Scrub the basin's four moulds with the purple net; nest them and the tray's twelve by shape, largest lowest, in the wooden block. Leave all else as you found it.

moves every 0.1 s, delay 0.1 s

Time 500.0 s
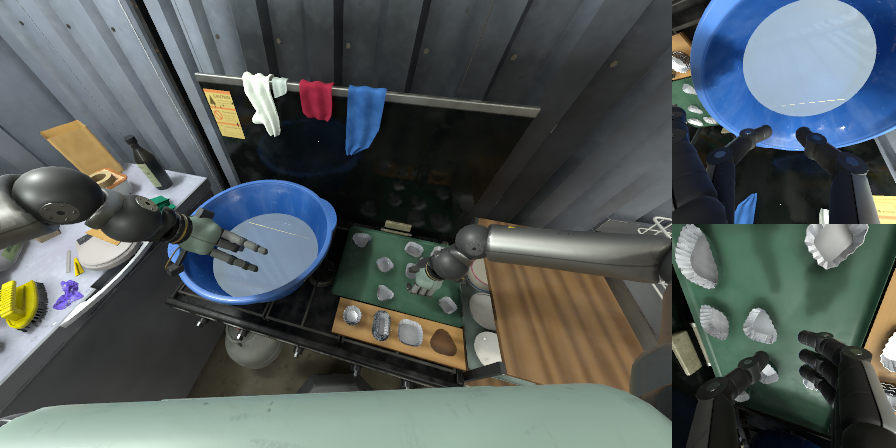C551 R567672337502595530475530408034t500473645i523525647m500525646r477525647e629567286 L434619332527587542416500555026t500523645i523398629m500479646r477397629e357547256 E498550

R499497542498550500500e456505544
R499496543498550500500e452505541
R500496543498549500500e451500537
R500498541497548501500e447489536
R501497539498545500500e442482534
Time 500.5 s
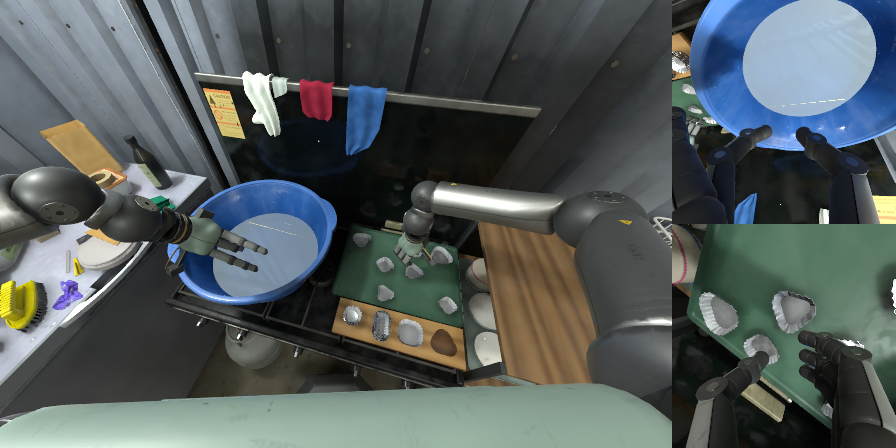C551 R567671359522597513410525463034t500473645i523525647m500525646r477525647e606570307 L434619332527587542416500555026t500523645i523398629m500479646r477397629e357547256 E498550

R502496538499542500500e440486529
R502496533500536500500e443494522
R503496526500529500500e449501515
R503497521500524500500e449509510
R502497517500518500500e453514504
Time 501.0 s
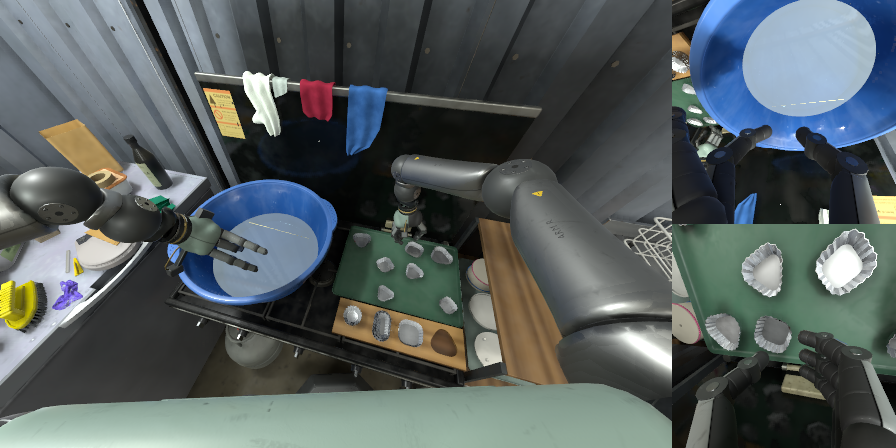C551 R568670376523597494407524527034t500473645i523525647m500525646r477525647e577564320 L434619332527587542416500555026t500523645i523398629m500479646r477397629e358547255 E498550

R501498508500509500500e471509501
Re489505500
R502499498
hold
hold
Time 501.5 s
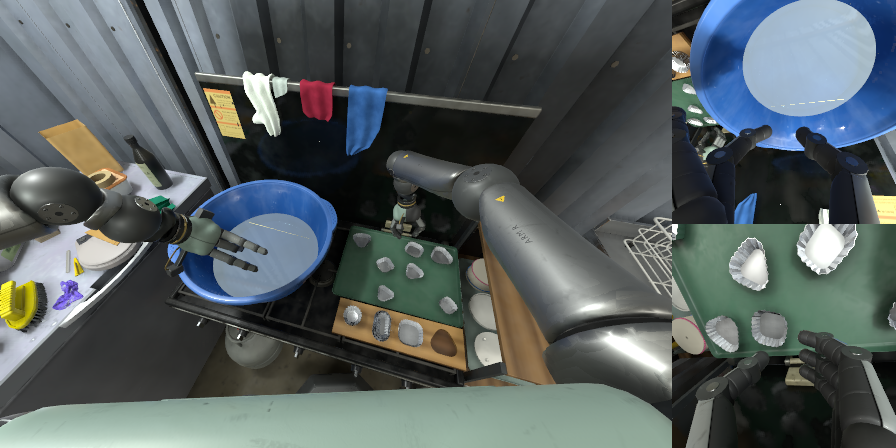C551 R568669380522597490411524538034t500473645i523525647m500525646r477525647e565567321 L434619332527587542416500555026t500523645i523398629m500479646r477397629e358547256 E498550

hold
hold
R501499497
R501499496
hold
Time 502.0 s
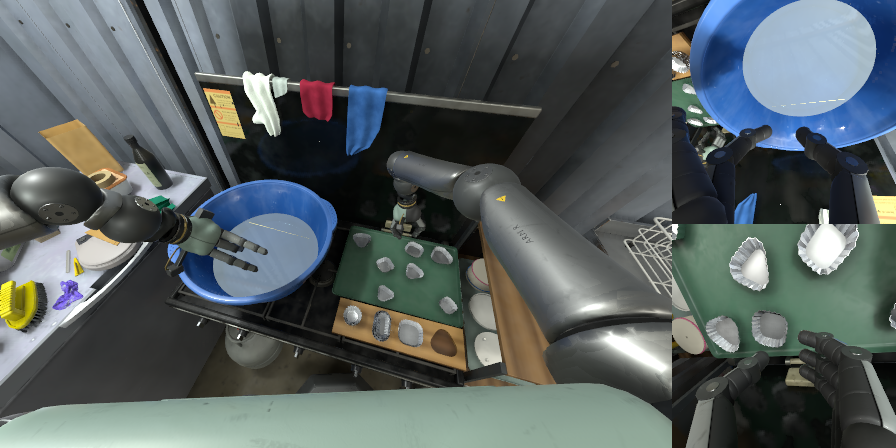C551 R568669379523597490411525538034t500473645i523525647m500525646r477525647e566567321 L434619332527587542416500555026t500523645i523398629m500479646r477397629e358547255 E498550

hold
R501499498
R501500498t500501500i500498500m500499500r500498500
R502505497t500505500i500495500m500496500r500495500
R502512495i500495500m500496500r500495500
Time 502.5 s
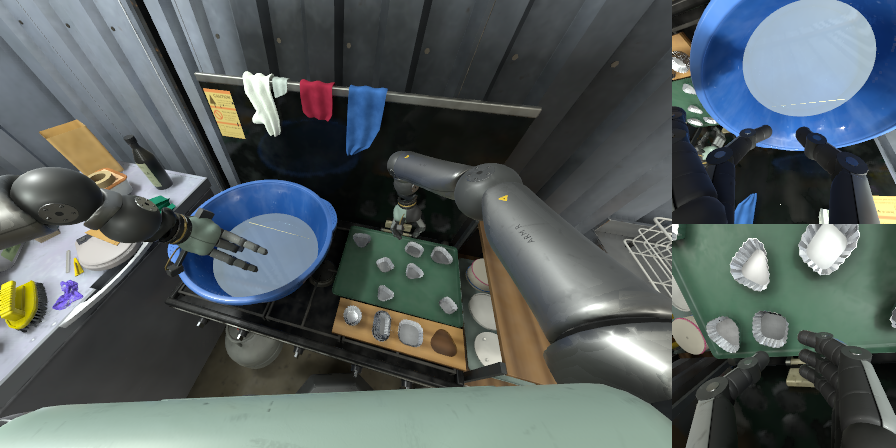C551 R568670379522597490411524538032t500475645i523523647m500524646r477523647e566567321 L434619332527587542416500555026t500523645i523398629m500479646r477397629e358547255 E498550

R503516494t500505500i500495500m500496500r500495500
R503516494t500501500i500499500m500499500r500499500
R503516494501501500500t500504499i500498499m500498500r500498499
R503516495t500501500i500499500m500499500r500499500
R503515495m500501500
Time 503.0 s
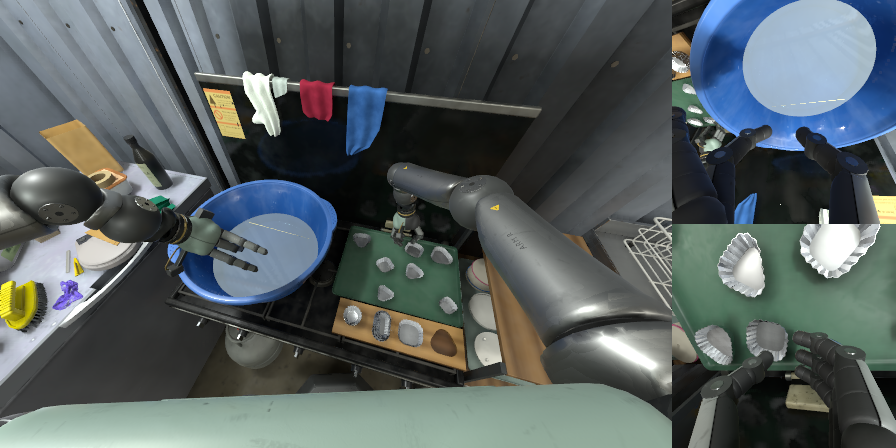C551 R569680377523597491411524539023t500480644i523518646m500520646r477519646e565573320 L434619332527587542416500555026t500523645i523398629m500479646r477397629e358547256 E498550

R503514495t500504499i500497500m500498500r500497500
R504512496t500509497i500495499m500495499r500495499
R503511497t500502500i500499500m500498500r500499500
R502510497t500501501i500499500m500496500r500499500
R503508497t500500501i500499500m500499500r500499500
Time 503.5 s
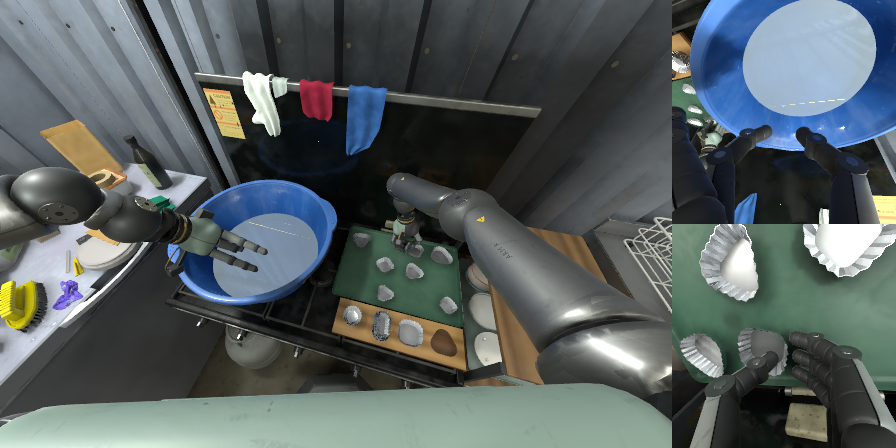C551 R570686376522597491411524539016t500484644i523515646m500518646r477516646e562578319 L434619332527587542416500555026t500523645i523398629m500479646r477397629e358547255 E498550

R503504498t500498501i500500501m500500501r500500501
R501502497t500499500i500501500m500501500r500501500
R502501497500500499500t500504498i500498499m500498499r500498499
Rt500509497i500496499m500496499r500496499
R501501497t500510497i500495499m500495499r500495499
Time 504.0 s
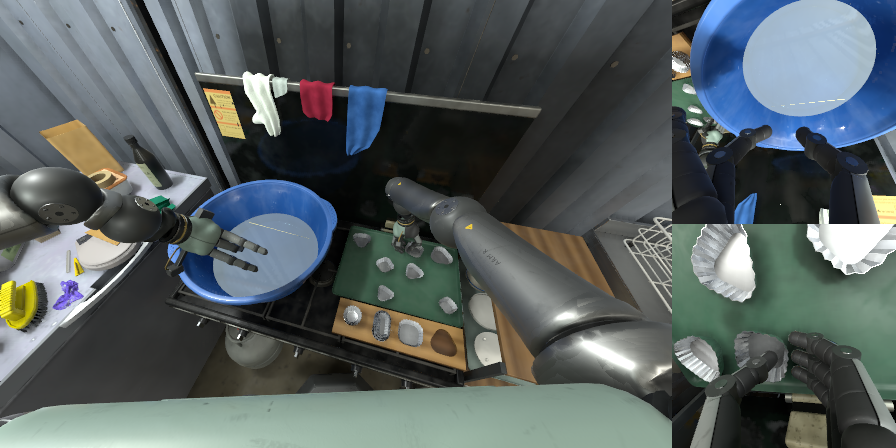C551 R571689376523597490411525539011t500486643i523513646m500515645r477514646e558583317 L434619332527587542416500555026t500523645i523398629m500479646r477397629e358547256 E498550

R502501497t500506498i500497499m500497499r500497499
R502500497499500500500t500505498i500497499m500497499r500497499
Rt500505498i500497499m500497499r500496499
R500499497m500497500
R501498497t500504499i500498500
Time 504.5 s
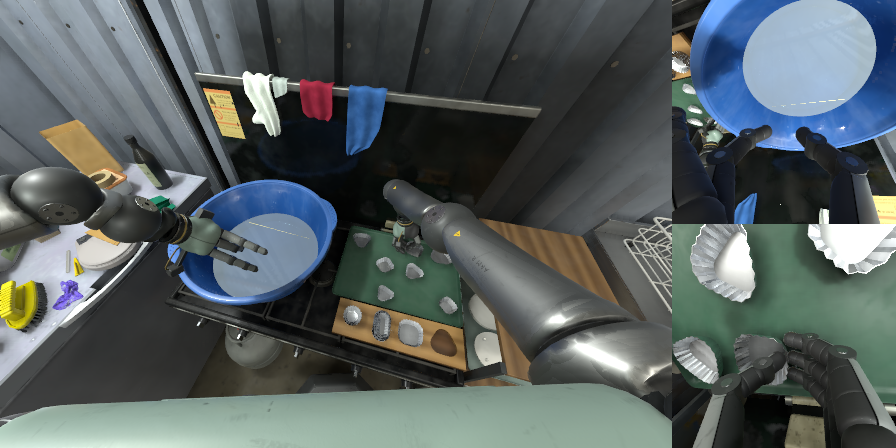C551 R571689376523597489411526539000t500493641i523509644m500511644r477509644e555585316 L434619332527587542416500555026t500523645i523398629m500479646r477397629e358547256 E498550

R502491496i500498500m500497500
R502482496t500504499m500496499r500498500
R501472495i500498500m500495499
R501468491500499500500t500504499
R501475486500490500500i500498500m500494499r500498500
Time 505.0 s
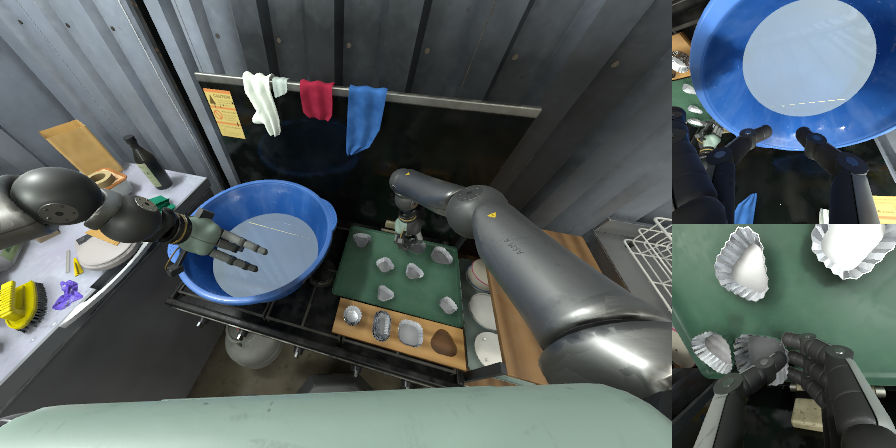C551 R571681375524597490411526538000t500494641i523507644m500510645r477507645e565577319 L434619332527587542416500555026t500523645i523398629m500479646r477397629e358547255 E498550

R499486480501480500500t500505498m500494498r500497499e545485495
R498492476501473499500e546496488
R498495472502467499500t500506498i500498499m500494497e548498483
R498498466503462500500
R498499461503458500500m500493498
